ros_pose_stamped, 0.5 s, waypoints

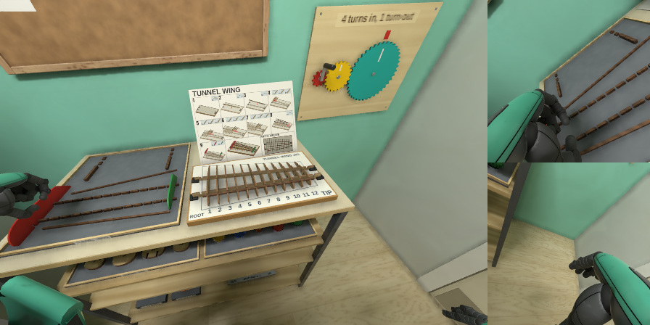R 301 -433 711, 0 0 -100, 100 0 0, 96, tips 15 -12 123, 21 106 124, 4 106 125, -13 107 122, -28 104 102. L 260 602 958, 9 4 -99, -88 -46 -10, 7, tips 18 -31 107, 18 -63 108, 6 -43 74, -10 -40 66, -21 -39 59. Base. Head 15 30. Camera 154 24 1281, 74 23 -63, 26 -96 -4
right_pose: {position: {x: 0.3012, y: -0.4327, z: 0.7110}, orientation: {x: 0.707, y: 0.707, z: 0.000, w: 0.002}}
right_gripper: {position: 0.0960}
right_thumb: {thumb_x: 0.0150, thumb_y: -0.0121, thumb_z: 0.1230}
right_index: {index_x: 0.0211, index_y: 0.1057, index_z: 0.1242}
right_middle: {middle_x: 0.0040, middle_y: 0.1063, middle_z: 0.1253}
right_ring: {ring_x: -0.0125, ring_y: 0.1067, ring_z: 0.1216}
right_little: {little_x: -0.0281, little_y: 0.1044, little_z: 0.1022}
left_pose: {position: {x: 0.2605, y: 0.6022, z: 0.9581}, orientation: {x: -0.854, y: 0.518, z: -0.027, w: 0.043}}
left_gripper: {position: 0.0072}
left_thumb: {thumb_x: 0.0179, thumb_y: -0.0309, thumb_z: 0.1065}
left_index: {index_x: 0.0182, index_y: -0.0629, index_z: 0.1084}
left_middle: {middle_x: 0.0060, middle_y: -0.0432, middle_z: 0.0744}
left_ring: {ring_x: -0.0099, ring_y: -0.0402, ring_z: 0.0661}
left_little: {little_x: -0.0215, little_y: -0.0389, little_z: 0.0593}
base: {forward: 0.0000, left: 0.0000, turn_left: 0.000}
head: {pan: 0.270, tilt: 0.531}

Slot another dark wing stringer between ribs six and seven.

right_pose: {position: {x: 0.3011, y: -0.4324, z: 0.7111}, orientation: {x: 0.707, y: 0.707, z: 0.000, w: 0.002}}
right_thumb: {thumb_x: 0.0149, thumb_y: -0.0120, thumb_z: 0.1231}
right_index: {index_x: 0.0211, index_y: 0.1056, index_z: 0.1243}
right_ring: {ring_x: -0.0126, ring_y: 0.1067, ring_z: 0.1216}
left_pose: {position: {x: 0.2603, y: 0.6026, z: 0.9579}, orientation: {x: -0.854, y: 0.518, z: -0.027, w: 0.043}}
left_gripper: {position: 0.0074}
left_thumb: {thumb_x: 0.0179, thumb_y: -0.0308, thumb_z: 0.1065}
left_index: {index_x: 0.0182, index_y: -0.0628, index_z: 0.1083}
left_middle: {middle_x: 0.0060, middle_y: -0.0433, middle_z: 0.0746}
left_ring: {ring_x: -0.0099, ring_y: -0.0402, ring_z: 0.0657}
left_little: {little_x: -0.0216, little_y: -0.0393, little_z: 0.0594}
base: {forward: 0.0423, left: -0.0932, turn_left: 0.001}
